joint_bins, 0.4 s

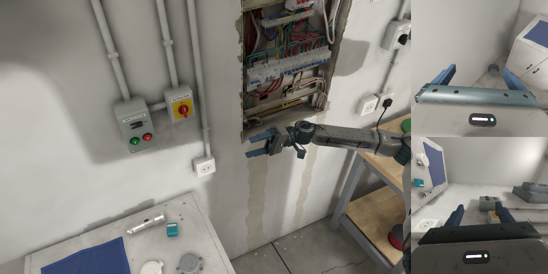R joints 5 90 102 1 31 -7, 598 -454 383, 73 68 7, -16 7 98, 74. L joints 21 115 81 -69 65 -19, 504 705 522, 76 12 -64, -6 -97 -25, 110. Torso joints 732. Camera 414 234 1103, 33 -65 -68, -92 -38 -9

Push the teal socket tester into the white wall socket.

127 81 149 165 69 88 172 129 126 129 125 128 129 255 130
